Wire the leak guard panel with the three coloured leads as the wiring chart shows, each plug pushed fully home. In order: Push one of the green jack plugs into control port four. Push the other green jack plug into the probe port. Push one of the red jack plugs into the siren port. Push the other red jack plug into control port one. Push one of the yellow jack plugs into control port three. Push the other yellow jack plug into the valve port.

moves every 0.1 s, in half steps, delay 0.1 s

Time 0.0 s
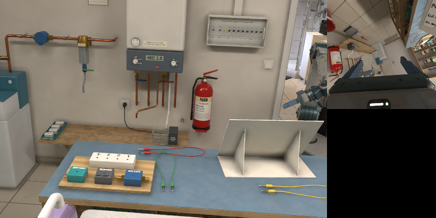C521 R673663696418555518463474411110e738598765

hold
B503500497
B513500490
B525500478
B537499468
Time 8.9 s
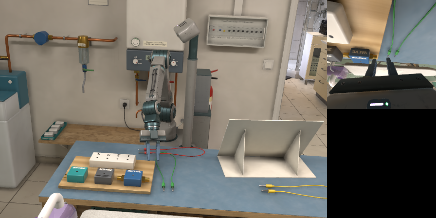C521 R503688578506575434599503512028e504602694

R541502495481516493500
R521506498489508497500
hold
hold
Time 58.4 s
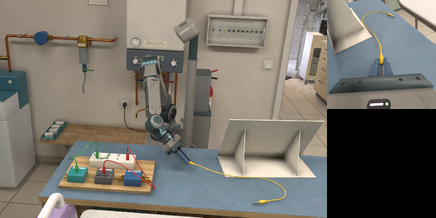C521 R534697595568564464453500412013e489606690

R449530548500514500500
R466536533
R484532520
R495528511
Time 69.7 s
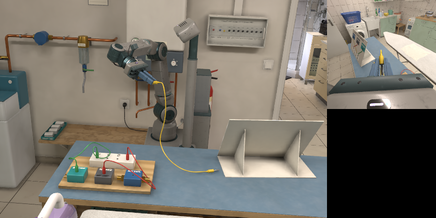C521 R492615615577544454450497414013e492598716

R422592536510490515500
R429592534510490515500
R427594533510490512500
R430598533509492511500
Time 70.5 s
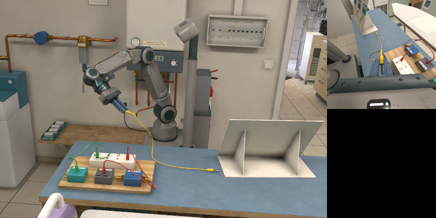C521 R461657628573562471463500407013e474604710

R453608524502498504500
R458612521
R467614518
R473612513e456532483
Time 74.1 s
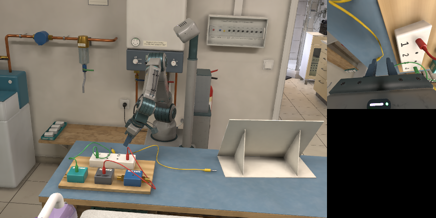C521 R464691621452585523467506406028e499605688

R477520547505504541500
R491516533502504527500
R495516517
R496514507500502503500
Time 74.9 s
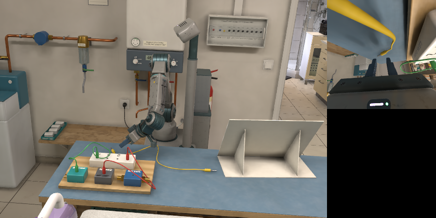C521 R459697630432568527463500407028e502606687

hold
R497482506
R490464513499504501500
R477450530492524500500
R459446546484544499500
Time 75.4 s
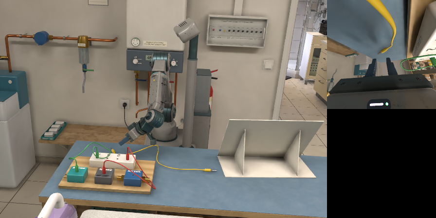C521 R457692633433568528460499408028e502603691

R442456552480554498500
R429476551479558496500
R419504542483556495500
R416528528488552492500
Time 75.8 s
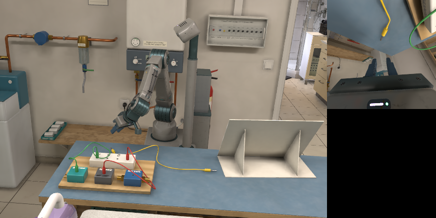C521 R444684643449575542427488433028e496603694

R431552500497540489500
R455568474505528489500
R506564453511516488500
R548550444512506490500e495550429
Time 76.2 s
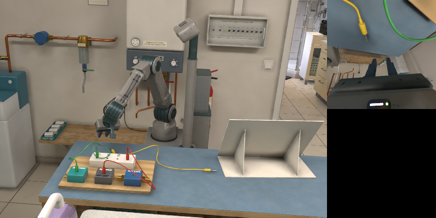C521 R431696641469578554410495456028e485613679

R568534452508500494500
R564526467
R548522485
R530524495
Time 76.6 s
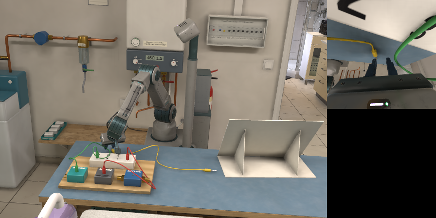C521 R445703632472577558410500456028e488618672

R514522500500500500500
R504516504
R500508503
hold
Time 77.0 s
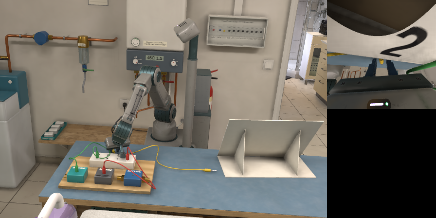C521 R448708632472577558410500456028e488619671

hold
hold
hold
R500500500500500500472
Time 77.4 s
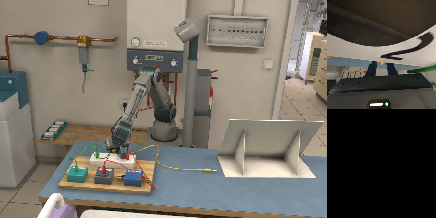C521 R448708632472577558410500456028e488619671

hold
hold
hold
R501490501
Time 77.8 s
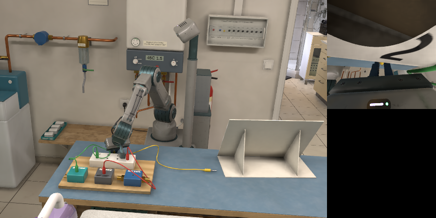C521 R448708632472577558410500456012e488619671

R501474501
R500452500
R499428501
R500412500494504503500
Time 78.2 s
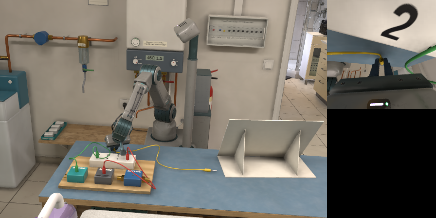C521 R448700632472577558410500456012e489616674

R501404499485510510500
R501402496478514515500
R503402489474516516500
R505404480468518519500
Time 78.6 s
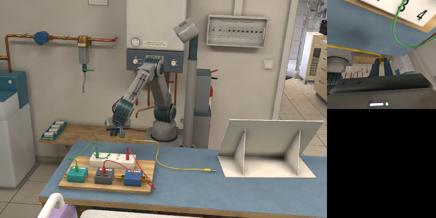C521 R448679631470581550407488464012e493608684

R509408467462520522500
R513420454457522525500
R515436443454520525500
R517454433453518524500
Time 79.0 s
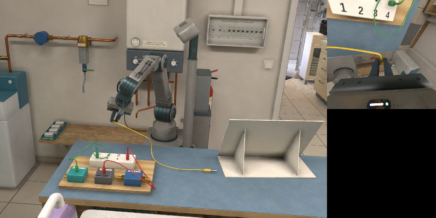C521 R450660623462588529407465486012e498604691

R521472423451516522500
R522490416450514521500
R523504412450512518500
R522516410448510514500
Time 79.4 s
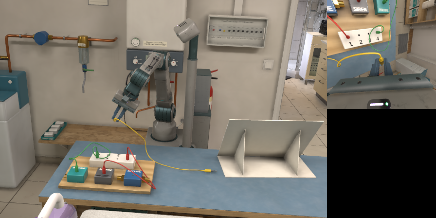C521 R455655606450587502414450514012e502604691

R519526410448506508500
R515532418445504503500
R507536429445504497500e513496507
R497538451446504490500
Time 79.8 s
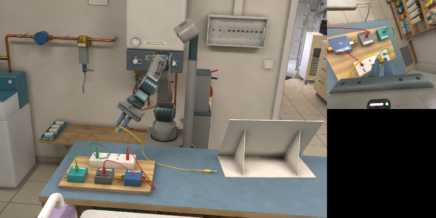C521 R459661587445579472418457538012e505604691

R489538476446502484500
R476538508447504480500
R466540536451506476500
R464546549463506478500
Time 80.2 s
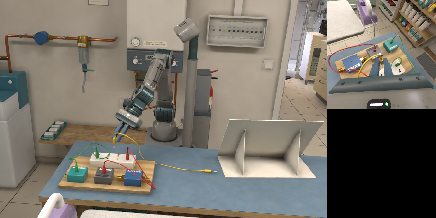C521 R456669584453568444416486553012e504600699

R473552546481502488500
R487548529494500494500
R493534513
R497518506
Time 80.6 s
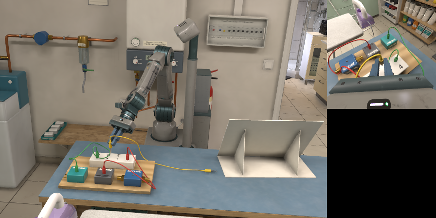C521 R451679592458564436417501555012e505600701

hold
hold
hold
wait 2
R497510500
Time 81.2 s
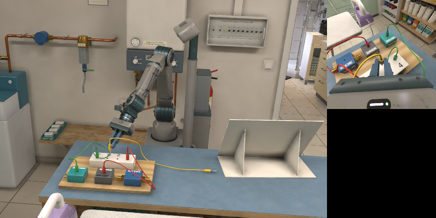C521 R450680592458565436417500555012e505600701

R496520502
R493520502
R487512505
R476506508
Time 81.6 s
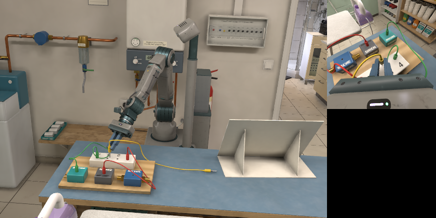C521 R449684592458564436417500555012e505600698

R471502511
R473500508
R480498506
R499496501
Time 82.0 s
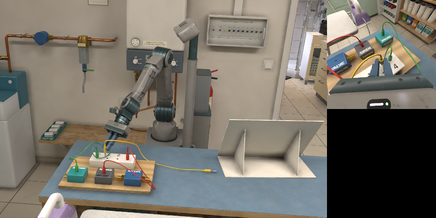C521 R443684594458564436417500555012e502601699

R514496497
R521498495
R515498495
R508500497
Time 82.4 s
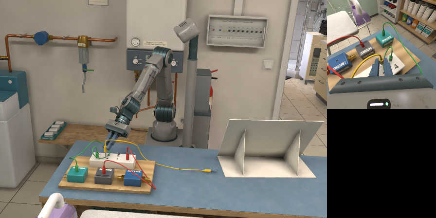C521 R446683593458565436417500555012e504600699

R504504498
R500508500
R500508500
R500510500
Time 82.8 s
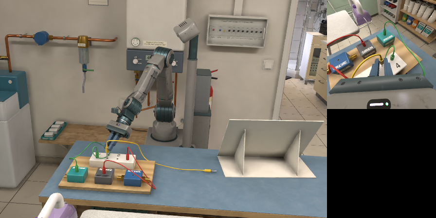C521 R447685593458565436417500555012e505601698

R501510501
R500506500
R500502500
hold
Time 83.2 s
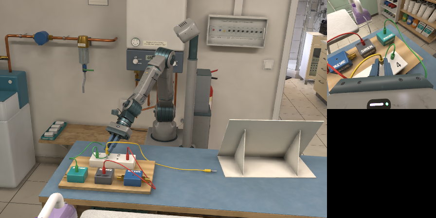C521 R447686593458565436417500555012e506601696

hold
R500512500
R500524500
R500530500
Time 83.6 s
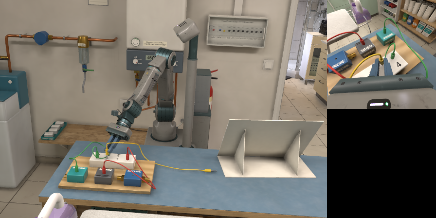C521 R447688593458564436417501555013e508602694

R500534500
R500534500
R500536500
R500526500
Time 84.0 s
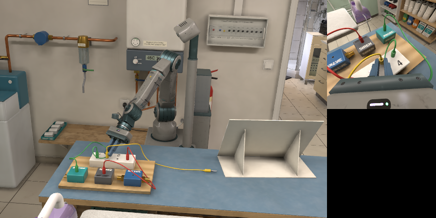C521 R447692593458563435417501555012e514604689

hold
R500510500
R500500500
R500496500
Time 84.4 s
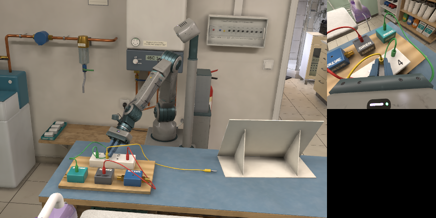C521 R447692593458564436417500555012e513604690

hold
hold
R500496500500500500516
hold
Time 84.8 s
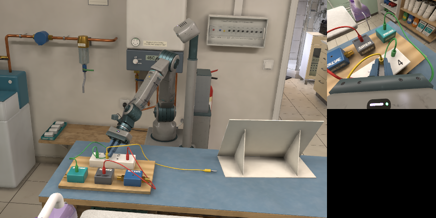C521 R447692593458565436417500555012e511603691

hold
hold
R500500503
R503486508499504501500
R506468511497508500500
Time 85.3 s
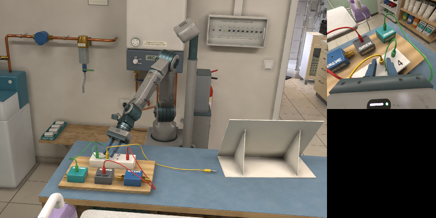C521 R447691593458564436417500555028e512603692

R509438514497516497500
R503414520498526493500
R518406528500538483500
R542412531502546469500
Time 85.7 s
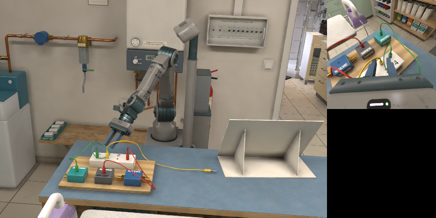C521 R448677597451565443427504568028e509598705

R571442529509542456500
R593478524514532450500
R609508513518522446500
R620522504518516443500
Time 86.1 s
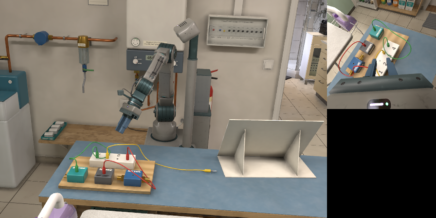C521 R464666603461584461452518586028e509597708

R624532497520512444500
R629538492518510446500
R630542488518508446500
R627544485518508446500
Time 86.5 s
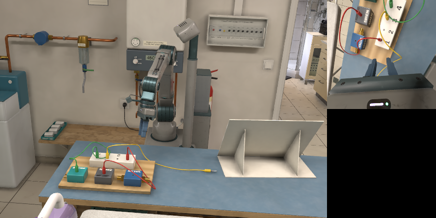C521 R492673603496597476469521593028e510600701

R625546481520508444500
R624546480520510444500
R621546477520512444500
R618544477520514444500
